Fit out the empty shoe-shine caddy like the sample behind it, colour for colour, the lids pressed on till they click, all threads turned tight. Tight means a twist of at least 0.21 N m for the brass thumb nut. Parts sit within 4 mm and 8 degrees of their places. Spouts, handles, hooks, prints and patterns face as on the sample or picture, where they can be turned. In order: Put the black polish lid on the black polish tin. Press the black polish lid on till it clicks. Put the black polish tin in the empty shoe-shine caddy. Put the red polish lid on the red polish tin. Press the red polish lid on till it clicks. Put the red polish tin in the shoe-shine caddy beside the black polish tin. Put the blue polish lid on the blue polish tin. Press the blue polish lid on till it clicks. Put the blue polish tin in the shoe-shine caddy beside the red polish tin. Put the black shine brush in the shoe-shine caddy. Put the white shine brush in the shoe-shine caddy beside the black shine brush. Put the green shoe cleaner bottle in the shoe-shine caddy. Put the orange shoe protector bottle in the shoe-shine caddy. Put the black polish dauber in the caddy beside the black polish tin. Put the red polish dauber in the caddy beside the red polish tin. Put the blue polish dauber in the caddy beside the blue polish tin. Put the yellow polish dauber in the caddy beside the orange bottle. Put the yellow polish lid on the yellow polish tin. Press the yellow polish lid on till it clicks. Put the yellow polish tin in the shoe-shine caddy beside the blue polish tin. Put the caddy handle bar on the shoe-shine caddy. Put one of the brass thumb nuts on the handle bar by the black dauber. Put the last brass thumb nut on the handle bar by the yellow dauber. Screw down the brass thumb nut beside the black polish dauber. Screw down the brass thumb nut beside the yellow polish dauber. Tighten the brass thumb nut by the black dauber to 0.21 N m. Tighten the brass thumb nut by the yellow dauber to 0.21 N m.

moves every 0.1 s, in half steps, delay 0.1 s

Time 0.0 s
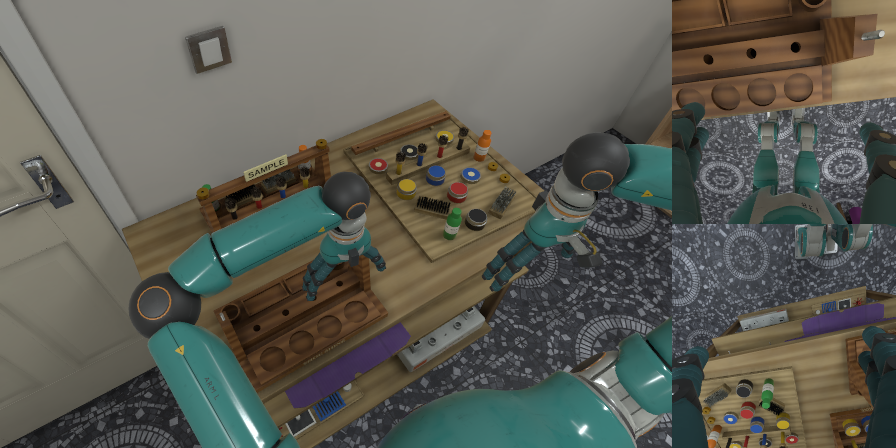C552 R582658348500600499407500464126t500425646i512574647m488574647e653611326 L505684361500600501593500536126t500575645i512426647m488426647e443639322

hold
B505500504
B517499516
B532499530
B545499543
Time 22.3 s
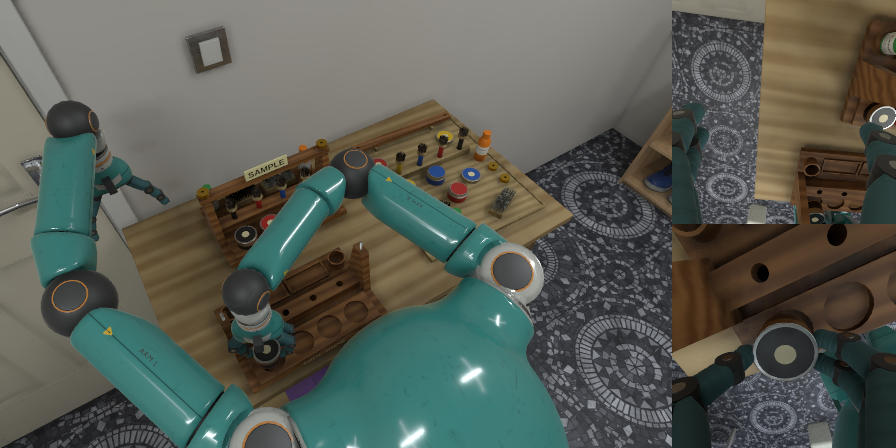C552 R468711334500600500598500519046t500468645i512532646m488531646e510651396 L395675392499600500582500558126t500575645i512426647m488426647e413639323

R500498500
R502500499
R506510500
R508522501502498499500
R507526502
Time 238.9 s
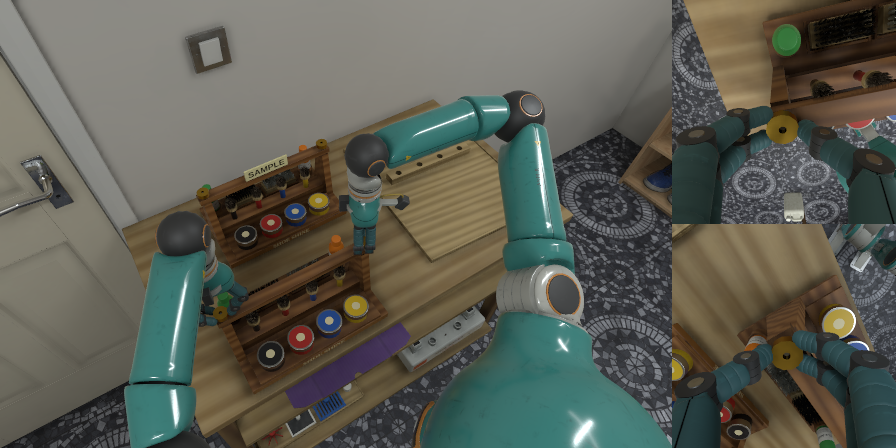C552 R515687383500600499510499401015t500484644i512515646m488516646e584631412 L447686343500600500596500529019t500519645i512483647m488483646e456643271

hold
hold
Rt500524488i500482493m500480492 L500500500500502500500t500491497i500505499m500504499
Rt500508497i500495498m500494498 L501500502500506500500t500483492i500511496m500511496
Rt500499500i500501500m500501500 L501500502500514500500t500474486i500519492m500519492
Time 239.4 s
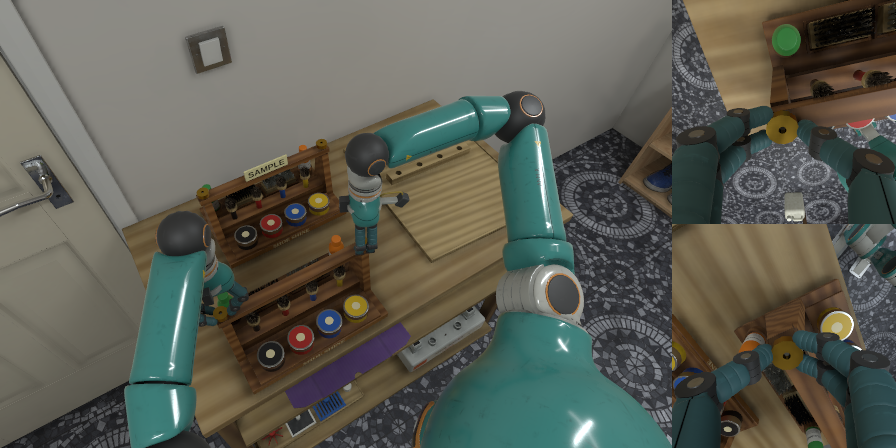C552 R515687383500600499514499401015t500483644i512515646m488517646e584631412 L447686343500600500596500528018t500518645i512483647m488483646e456643271

Rt500498500i500502500m500502500 L500500500500524500500t500470483i500523490m500522490
Rt500497500i500503500m500503500 L500498500502536499500t500468481i500525489m500525489
Rt500496500i500504500m500504500 L500498500502546499500t500467480i500527488m500526488
Rt500495500i500506500m500505500 L500498500500550500500
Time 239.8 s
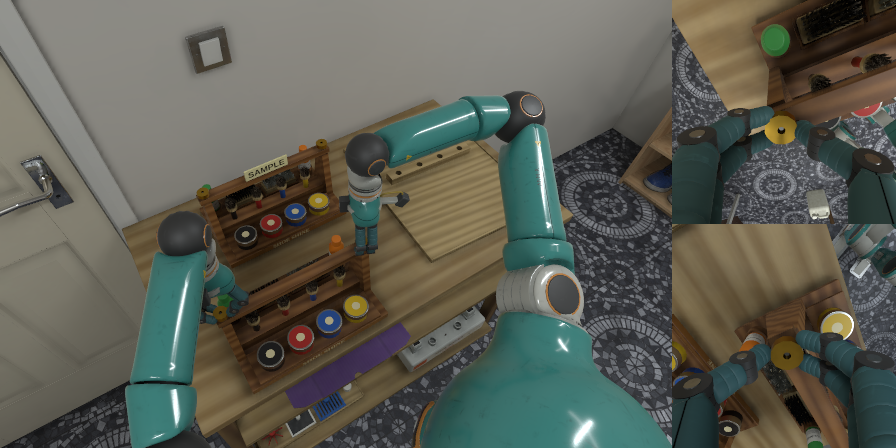C552 R515687383500600499514499401022t500480645i512519646m488520646e584631412 L447686343500600500600500507015t500517644i512484646m488484646e456644271

Ri500506500m500505500 L500498500500550500500
Ri500503500m500505500 L500498500502550499500
L499498498502550499500
Rm500503501 L500498500500538500500
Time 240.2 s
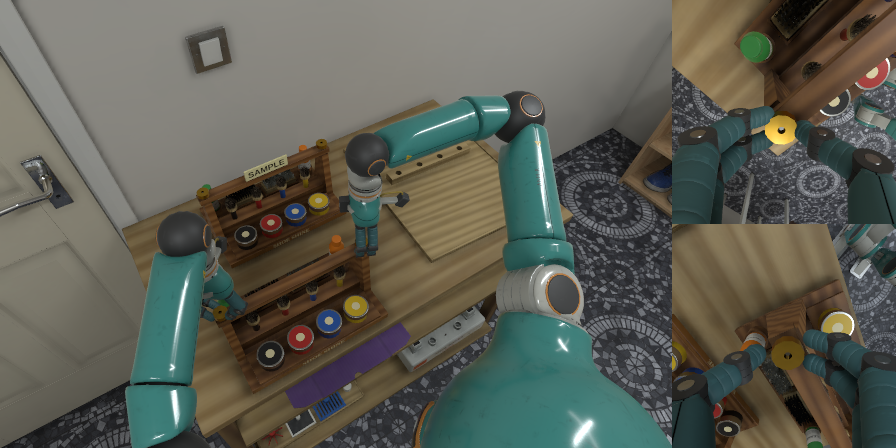C552 R515687383500600499514499401031t500476645i512524646m488524646e584631412 L447686343500600500596500471015t500516644i512484646m488485646e456644271

Rt500499501 L502498499500526500500
L502498499500520500500
Rm500501501 L500500500500492500500
hold
